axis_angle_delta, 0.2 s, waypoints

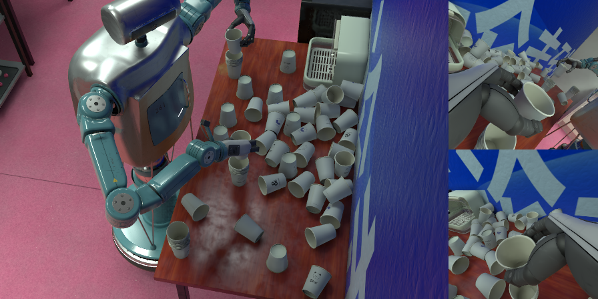R 398 29 230, -33 66 -67, 91 41 -4, 57, tips 15 11 124, 21 84 126, 4 83 126. L 104 487 203, -9 -96 -26, -99 8 6, 56, tips 15 -11 125, 21 -82 126, 4 -82 125. Base. Camera 977 -943 1614, -34 52 -78, 85 52 -3

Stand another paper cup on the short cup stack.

right position: -0.7 -0.1 -2.5; rotation: 0.82 0.51 -0.25 2.4; gripper: 5.4; thumb: 0.0 0.2 0.0; index: 0.0 -0.1 0.0; middle: 0.0 -0.1 0.0
left position: -0.8 1.0 -1.6; rotation: -0.79 0.57 0.22 3.3; gripper: 5.3; thumb: 0.0 -0.2 0.0; index: 0.0 0.0 0.0; middle: 0.0 0.1 0.1
base: 0.0 0.0 0.0
